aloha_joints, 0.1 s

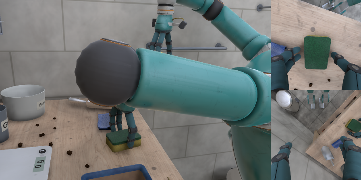R joints 146 55 -82 96 124 -98 -15, 436 -53 238, 0 0 -100, 0 100 0, 126, tips 0 -75 146, 12 74 147, -12 74 147. L joints 115 82 -82 124 -79 82 -144, 428 217 32, 0 0 -100, -85 52 0, 83, tips 0 50 146, 12 -49 147, -12 -49 147. Torso joints 386. Camera 99 727 380, 47 -82 -32, -86 -51 4
[2.013, 1.428, -1.436, 2.167, -1.388, 1.433, -2.520, 0.65, 0.000, 0.050, 0.146, 0.012, -0.049, 0.147, -0.012, -0.049, 0.147, 2.549, 0.952, -1.429, 1.674, 2.157, -1.706, -0.263, 1.00, 0.000, -0.075, 0.146, 0.012, 0.074, 0.147, -0.012, 0.074, 0.147, 0.386]

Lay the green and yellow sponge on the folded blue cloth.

[1.991, 1.423, -1.442, 2.171, -1.411, 1.414, -2.514, 0.65, 0.000, 0.051, 0.146, 0.012, -0.049, 0.146, -0.012, -0.049, 0.147, 2.549, 0.953, -1.429, 1.674, 2.157, -1.706, -0.263, 1.00, 0.000, -0.075, 0.146, 0.012, 0.074, 0.147, -0.012, 0.074, 0.147, 0.386]
